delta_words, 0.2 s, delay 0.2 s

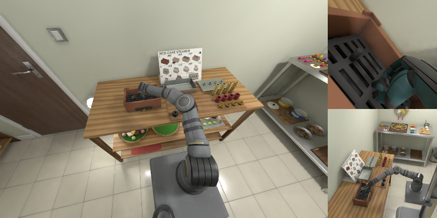R -171 643 630, 2 100 4, -32 -3 95, 1, tips 15 30 91, 15 50 92, 5 38 53. Base. Camera 711, 0 79 62, 100 0 0

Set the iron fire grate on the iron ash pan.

R right 0 tipaway 0 open 4t500498500i500503500m500500500 B500500500
